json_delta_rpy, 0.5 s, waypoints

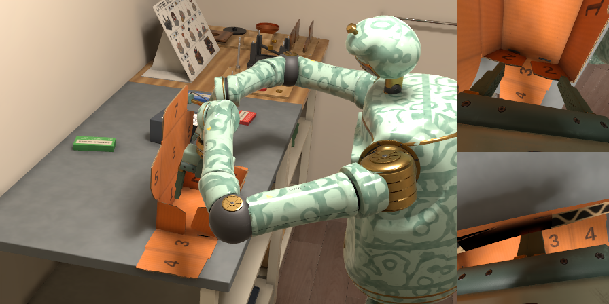R 568 -111 949, 38 -1 -93, 0 -100 1, 0. L 493 122 961, 17 -1 -99, -99 0 -17, 91. Base. Camera 147 1577 1781, 17 -89 -42, -97 -22 5

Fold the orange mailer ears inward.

{"right": {"position": {"x": -0.4, "y": 0.3, "z": -7.9}, "rotation": {"roll": -0.2, "pitch": 0.8, "yaw": 0.2}}, "left": {"position": {"x": 22.1, "y": -0.1, "z": -15.6}, "rotation": {"roll": -0.2, "pitch": 8.8, "yaw": 0.1}, "grip": 0.82}}
